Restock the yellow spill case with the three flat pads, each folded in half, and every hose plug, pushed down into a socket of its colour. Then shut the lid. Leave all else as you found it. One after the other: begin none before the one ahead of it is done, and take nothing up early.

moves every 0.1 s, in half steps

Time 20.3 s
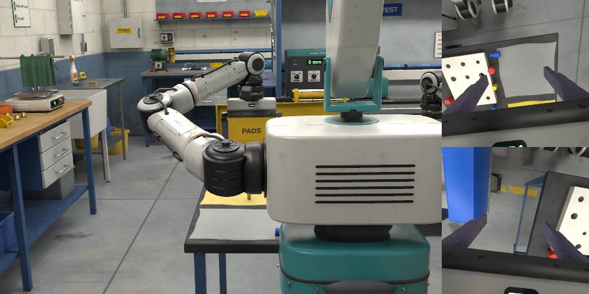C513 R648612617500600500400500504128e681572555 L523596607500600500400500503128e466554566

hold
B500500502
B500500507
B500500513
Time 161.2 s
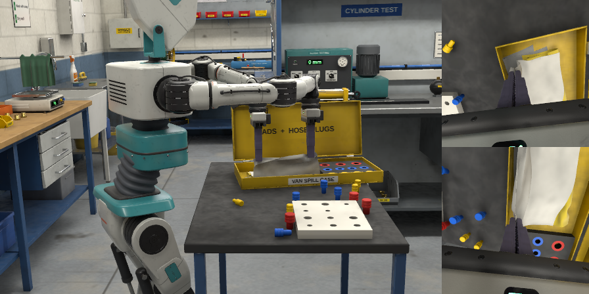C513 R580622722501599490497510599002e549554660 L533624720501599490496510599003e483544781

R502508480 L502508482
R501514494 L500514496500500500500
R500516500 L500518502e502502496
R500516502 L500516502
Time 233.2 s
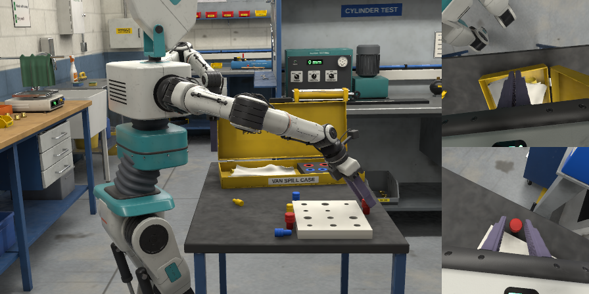C513 R613639642555582517529500404042e521558586 L492619741500600500499500600003e461531807

hold
hold
R500500502500500500460
R500500502500500500460
R500500500500500500460
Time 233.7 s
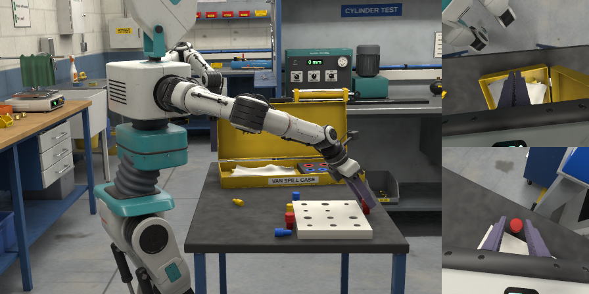C513 R613639642555582517529500404038e521559586 L492619741500600500499500600003e461531806

R500500500500500500461
hold
hold
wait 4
R500486500
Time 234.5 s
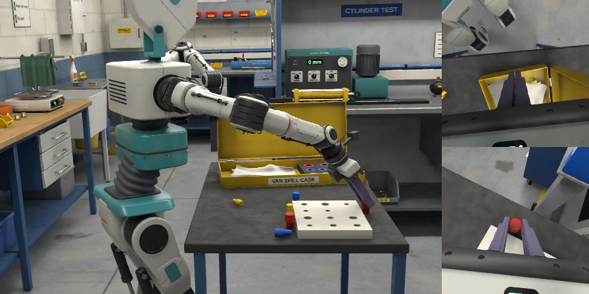C513 R613639642555582517529500404027e521559586 L492619741500600500499500600003e461531806

R500470502
R499456508
R499446516
R497438534500496500500
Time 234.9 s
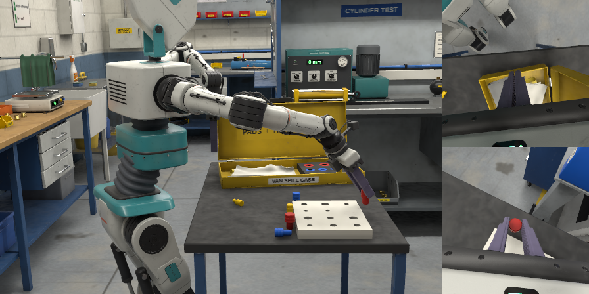C513 R613630644555582517529500404027e520557585 L492619741500600500499500600003e461531806

R493440556500494500500
R492460574500492500500
R493480584500490500500
R493492588500490500500e539506535
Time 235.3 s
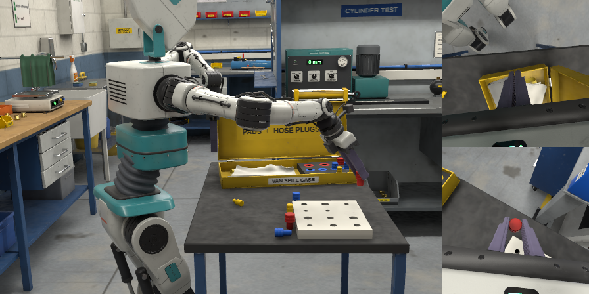C513 R611621659554582520535500406027e525558590 L492619741500600500499500600003e461531806

R492496590500490500500e539506539
R492498590500488498500
R490502590500488500500
R490500590500490500500
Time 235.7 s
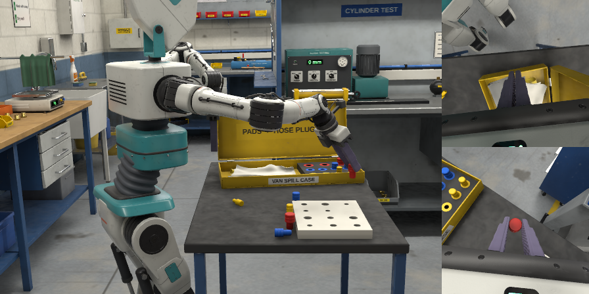C513 R609621679552582524543500410027e534561600 L492619741500600500499500600003e461531806

R490498590502490500500
R492498590502490500500
R492498590500490500500
R490500590500490498500
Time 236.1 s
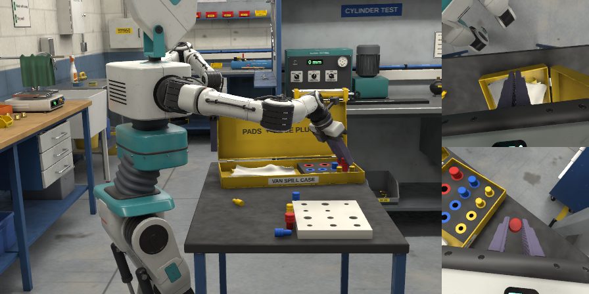C513 R607620699549582528549500413027e542564612 L492619741500600500499500600003e461531806

R490500590500488498500e527502562
R490498590500488500500
R491498588500490500500
R490500590502490500500
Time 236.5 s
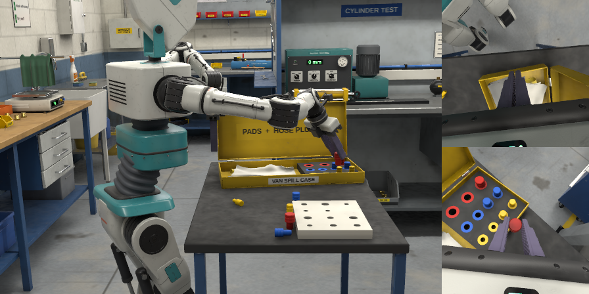C513 R605620719547582532556500417027e547565627 L492619741500600500499500600003e461531806

R490500590502490500500
R490498590500490498500
R493498588500490498500
R491500588500490500500
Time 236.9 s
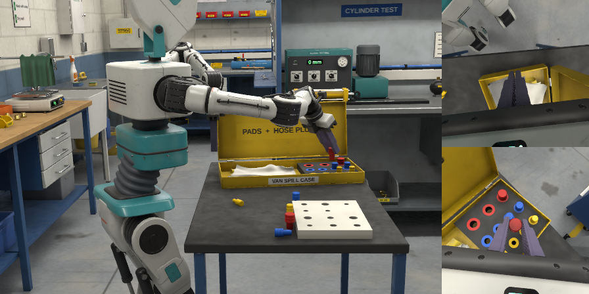C513 R603620739545582536563500422027e549566644 L492619741500600500499500600003e461531806

R491502588502492500500
R493510582
R494522570
R494532550500500498500
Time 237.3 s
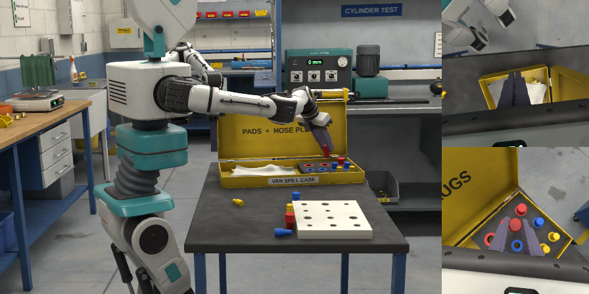C513 R602622755543582538565501424027e548567661 L492619741500600500499500600003e461531806

R497534532
R498530518
R499524506
R500514502
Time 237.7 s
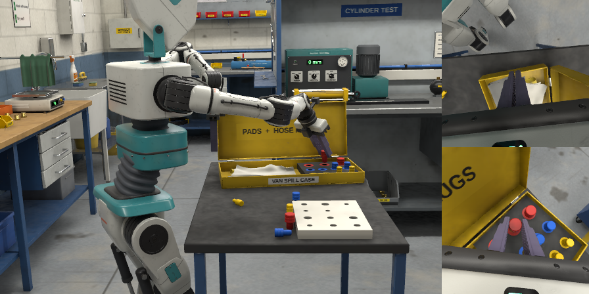C513 R601630762543582538565500424027e546570666 L492619741500600500499500600003e461531806

hold
hold
hold
R500502500
R500504500
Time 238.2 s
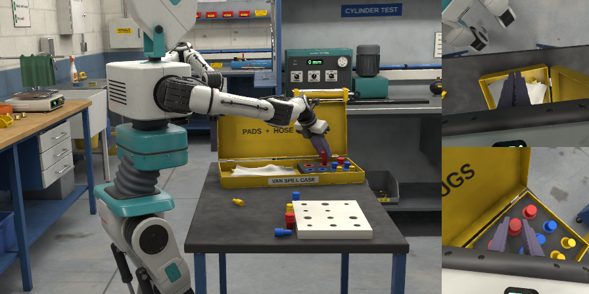C513 R601630762543582538565500424027e546571666 L492619741500600500499500600003e461531806

R498510500
R500514500
R500516500
R500516500
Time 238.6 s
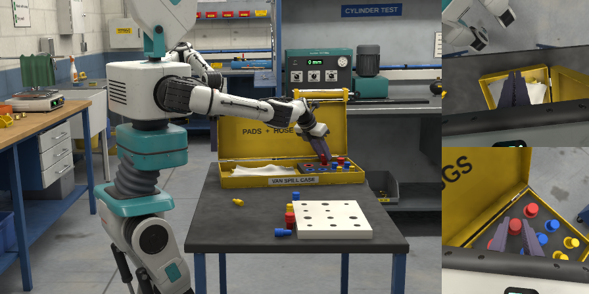C513 R601634762543582538565500424027e546572666 L492619741500600500499500600003e461531807

R500518500
R500518500
R500518502
R500518502
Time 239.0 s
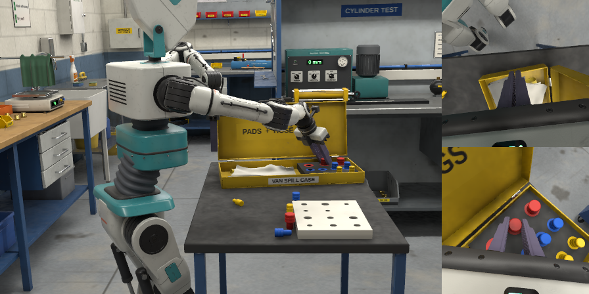C513 R601637762544582538565500424027e545574667 L492619741500600500499500600003e461531806

R500512500
hold
R498506498
R498502498
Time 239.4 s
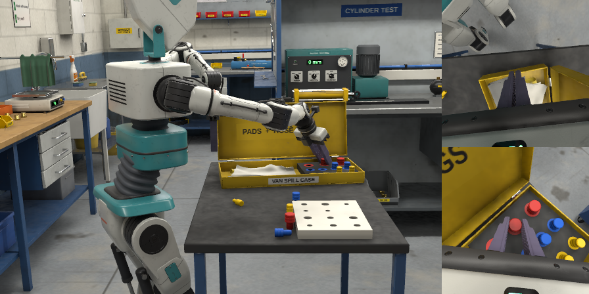C513 R601637762544581538565500424027e545574667 L492619741500600500499500600003e461531806

R498500500
R500500500
hold
hold
R500500500500500500515
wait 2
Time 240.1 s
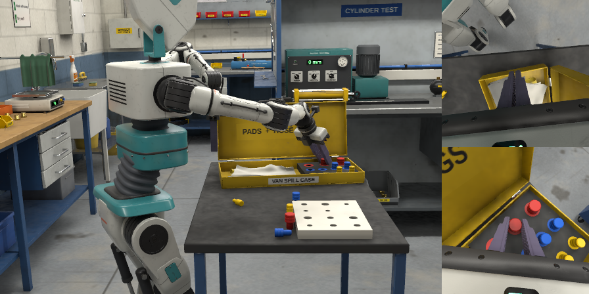C513 R601637762543582538565500424028e545574667 L492619741500600500499500600003e461531806

hold
hold
hold
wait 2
R500486498500500500495
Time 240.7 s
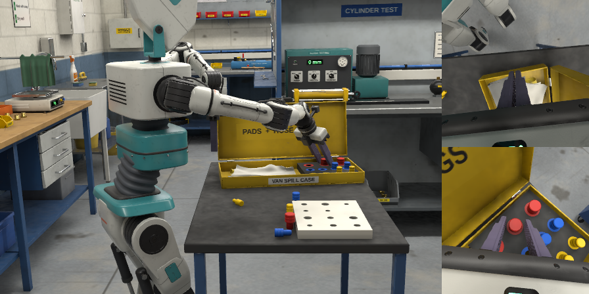C513 R601637762543582538565500424042e545574667 L492619741500600500499500600003e461531806

R498472496
R493458489
R488452477
R482456454498502502500e515474445
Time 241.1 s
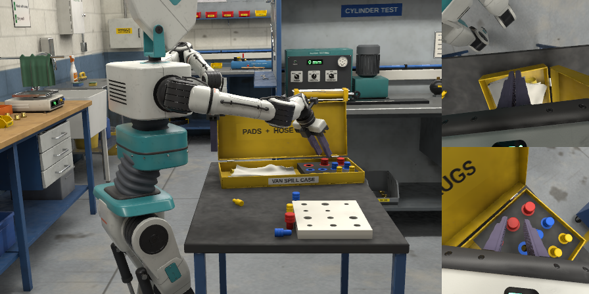C513 R599627758544582538565500424037e547570662 L492619741500600500499500600003e461531807

R478468430498502504500
R475484420498502506500
R469498415496504506500
R467504415496504506500
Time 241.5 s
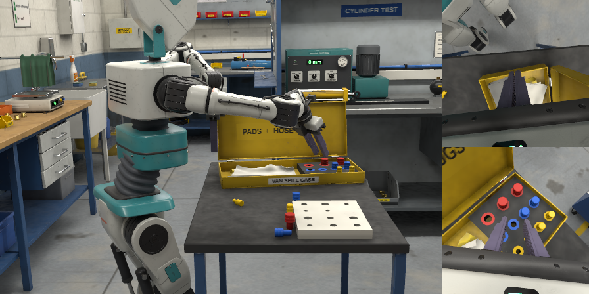C513 R593624740542584535563500423037e549567645 L492619741500600500499500600003e461531807

R467504415496504506500
R469504415496504506500
R469504415
R467504415498502506500
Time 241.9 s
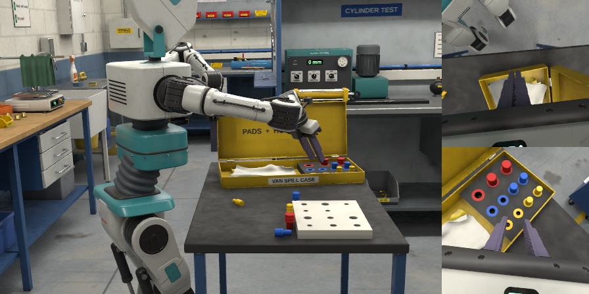C513 R587624724541585532562500421037e547567628 L492619741500600500499500600003e461531807

R465504415496504506500
R467504417496504506500
R467504417496504506500e470484427
R467506415496504506500e466480429
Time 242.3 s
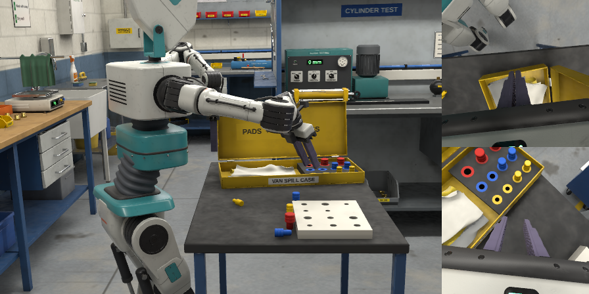C513 R578625703539587529559500419037e541564611 L492619741500600500499500600003e461531807

R467504415496504506500
R467504417
R467504417496502504500
R467506417496504506500
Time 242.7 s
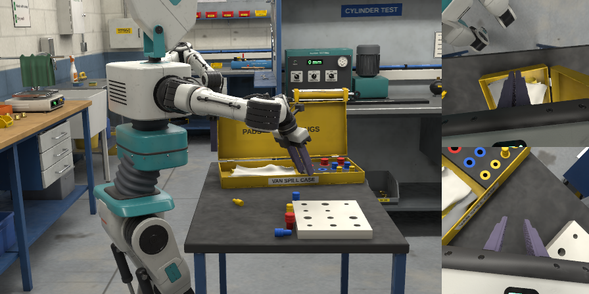C513 R571626684537589526557500418037e531560595 L492619741500600500499500600003e460531807

R469506417498504506500
R470512423498502504500
R474520432498502504500
R478524446
